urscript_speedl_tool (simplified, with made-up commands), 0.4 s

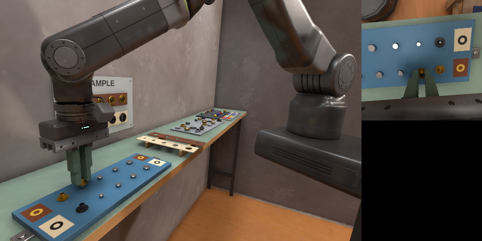R -194 204 352, 1 100 0, -47 0 -89, 11. Base. Camera 244, 1 22 98, 100 -5 0

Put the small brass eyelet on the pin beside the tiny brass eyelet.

speedl(in_tool([-0.001, 0.000, 0.024, 0.00, 0.00, 0.00]), a=5)
rq_move(255)
set_base([0.000, 0.000, 0.000])
